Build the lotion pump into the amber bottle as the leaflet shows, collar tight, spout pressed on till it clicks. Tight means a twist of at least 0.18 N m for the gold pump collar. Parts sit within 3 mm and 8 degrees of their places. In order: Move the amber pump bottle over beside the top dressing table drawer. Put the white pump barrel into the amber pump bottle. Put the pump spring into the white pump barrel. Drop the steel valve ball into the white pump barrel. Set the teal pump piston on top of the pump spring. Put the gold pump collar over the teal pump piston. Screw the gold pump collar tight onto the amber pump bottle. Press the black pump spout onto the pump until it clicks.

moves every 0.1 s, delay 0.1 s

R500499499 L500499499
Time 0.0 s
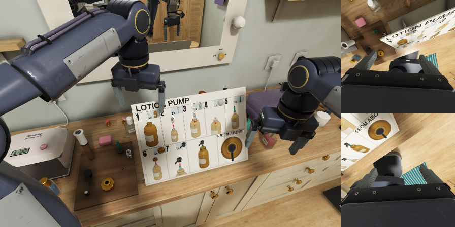C541 R567599325500600500598500480110e579538248 L476579347500600500598500481110e433538283 E511542

R500498499 L500498499
R500493499e500494500 L500493499e500494500
R499486499e500486500 L499486499e500486500
R499480499e500479500 L499480499e500479500
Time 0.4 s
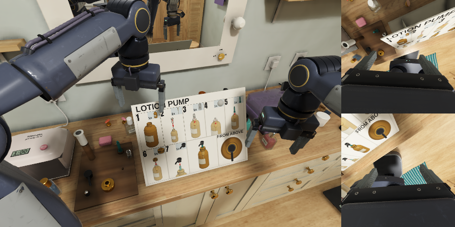C541 R568599325500600500598500480110e579539248 L476579347500600500598500481110e433539283 E511542

R499476499e500478500 L500476499e500478500
R500472499e500478500 L500473499e501478501
R500473499e500478500 L500473499e501478501
R500476499e500478500 L500476499e500478501
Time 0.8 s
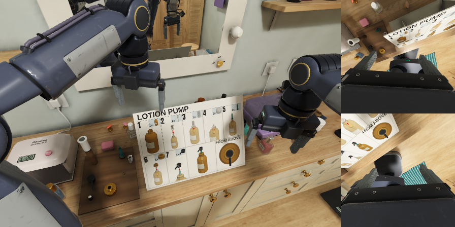C541 R567598325500600500598500480110e579539248 L476578347500600500598500481110e434539283 E511542

R500478499e500478501 L500477499e500478500
R500478499e500478501 L499478499e500478500
R500478499e500479500 L499478498e500479500
R499477499e500478500 L499478498e500478500
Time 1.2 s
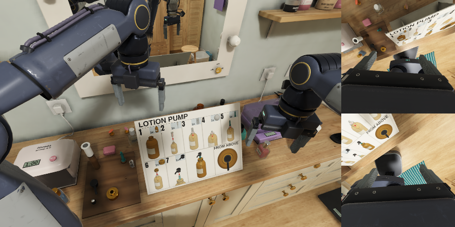C541 R568598325500600500598500480110e579539248 L476578347500600500598500481110e434539284 E511542

R499479499e500479500 L500479499e500479500
R500479499e500479500 L500478499e500479501
R500478499e500479500 L500478499e500479501
R500479499e500479500 L500479499e500478500
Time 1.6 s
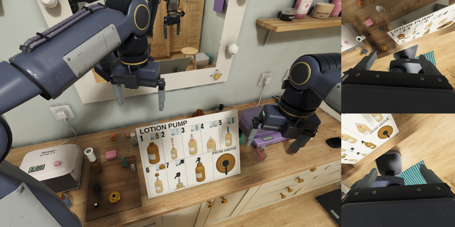C541 R568597325500600500598500480110e579539248 L476578347500600500598500481110e434539284 E511542

R499480498e500479500 L500480499e500479500
R500481499e500478500 L500481499e500478500
R500485499e500480501 L499486499e499480499
R499492499e500488501 L499492499e499488499
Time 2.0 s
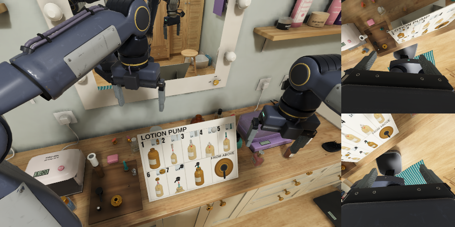C541 R568598325500600500598500480110e579539248 L476579347500600500598500481110e434539284 E511542

hold
L500499498
hold
hold
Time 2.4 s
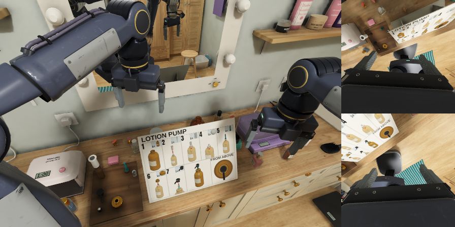C541 R567599325500600500598500480110e579538248 L476580347500600500598500481110e433538283 E511542

R500499499
B500500502
B500500508
B499501517
B499502525
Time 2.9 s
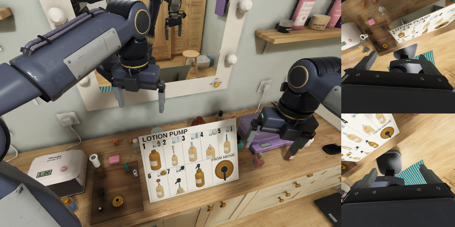C541 R567599325500600500598500480110e579538247 L476580347500600500598500481110e433538284 E511542

B499502532
B499502540
B499502548
B498502554
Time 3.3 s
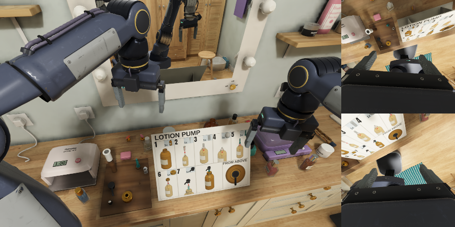C541 R567599325500600500598500480110e579538246 L476580347500600500598500481110e434538284 E511542

B498503560
B498503566
B498504572
B497504575
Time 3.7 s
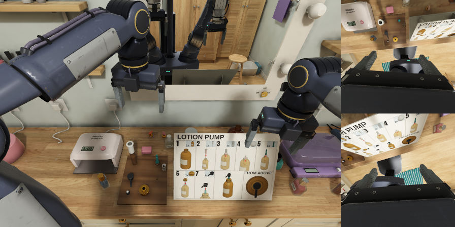C541 R567599325500600500598500480110e580538246 L476580347500600500598500481110e435538285 E511542

B497504579
B497504584
B497504585
B497504587
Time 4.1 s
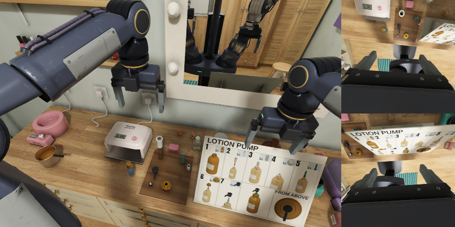C541 R567599325500600500598500480110e580538245 L476579347500600500598500481110e435538285 E511542

B497504587
B498504587
B497504586
B497504586
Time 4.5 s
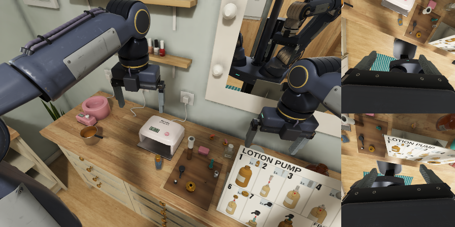C540 R567599325500600500598500480110e580538245 L476579347500600500598500481110e435538285 E511542

B497504584
B498504580
B498504575
B498504571
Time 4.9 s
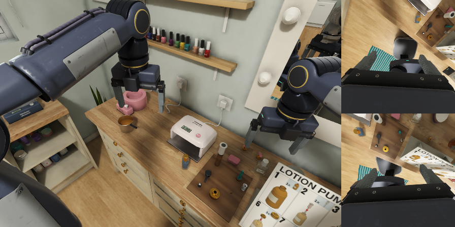C541 R567599325500600500598500480110e580538246 L476579347500600500598500481110e435538285 E511542

B498503566
B498503560
B498503555
B498502547
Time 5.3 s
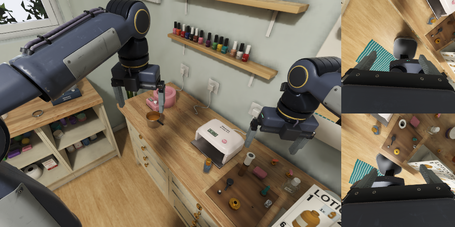C541 R567599325500600500598500480110e580538246 L476579347500600500598500481110e434538284 E511542

B499502539
B499501533
B499501524
B499501516
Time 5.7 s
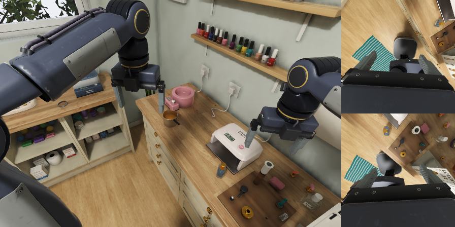C541 R568599325500600500598500480110e580538247 L476580347500600500598500481110e434538284 E511542

B500501508
hold
hold
hold
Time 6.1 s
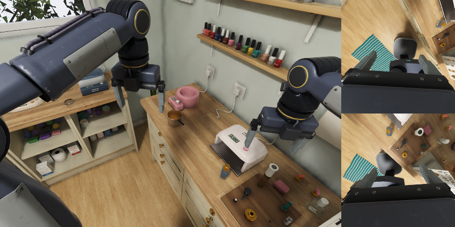C541 R568599325500600500598500480110e579538248 L476580347500600500598500481110e433538283 E511542

hold
hold
E489502
E464507
E429514
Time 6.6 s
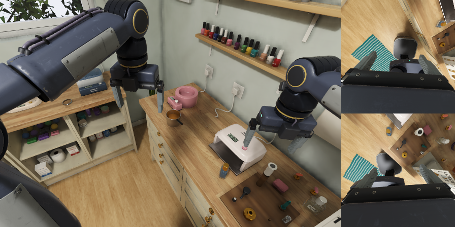C541 R566599327500600500598500482110e579538249 L474579346500600500598500482110e432538282 E510542

E396521
E372526
E362529
E366528
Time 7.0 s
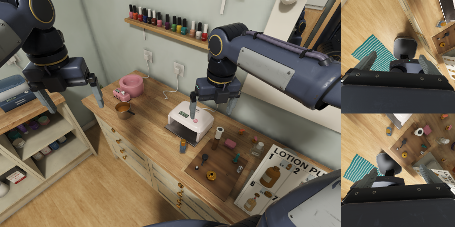C546 R520598347500600500597500524110e564536282 L428578328500600500597500524110e417536252 E486547

E387523
E421516
hold
hold
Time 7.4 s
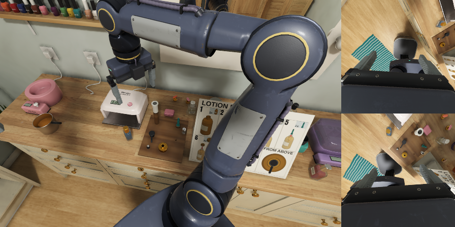C551 R467596347500600500576500564110e535535308 L393576289500600500576500565110e416534216 E460552

hold
hold
hold
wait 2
R513496503500500500460
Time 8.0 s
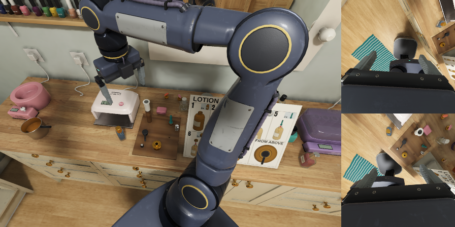C551 R463596346500600500574500567110e532535309 L391576285500600500574500568110e417534213 E458553

R528493508500500500460
R543496513500500500460
R552501516
R557505517500500500460
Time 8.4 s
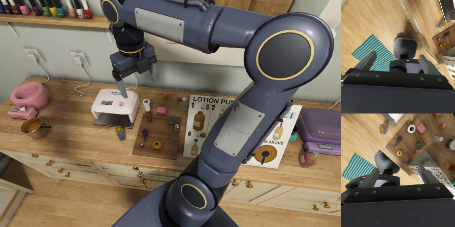C551 R475595350500600500574500568093e538534306 L391576285500600500574500568110e417534213 E458553

R558506517
R557508517
R556509517
R557510518
